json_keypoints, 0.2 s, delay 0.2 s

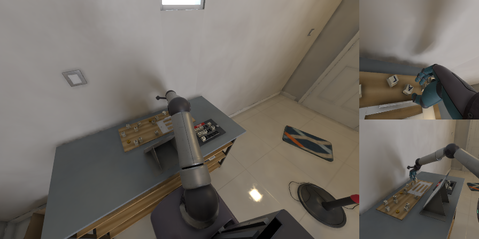R 775 -252 835, 0 0 -100, 86 -50 0, 30, tips 15 24 124, 24 69 126, 6 69 125, -10 41 66, -21 39 59. Base. Head -31 44. Camera 14 111 1518, 61 -36 -70, -51 -86 0
{"arm": {"points": [774.9, -252.1, 954.9, 753.2, -239.6, 834.8, 796.8, -265.0, 834.9], "thumb": [15.2, 23.9, 124.2], "index": [24.0, 69.4, 125.5], "middle": [6.1, 69.1, 125.1], "ring": [-9.7, 40.6, 66.4], "little": [-21.3, 38.8, 59.3]}, "base": [0.0, 0.0, 0.000], "head": [-0.537, 0.776]}

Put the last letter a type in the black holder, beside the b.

{"arm": {"points": [779.8, -250.8, 921.3, 758.0, -238.3, 801.2, 801.8, -263.7, 801.3], "thumb": [14.5, 23.7, 124.2], "index": [24.0, 68.9, 125.6], "middle": [6.1, 68.4, 125.1], "ring": [-9.8, 40.6, 66.0], "little": [-20.8, 38.8, 58.5]}, "base": [0.2, 0.0, 0.000]}
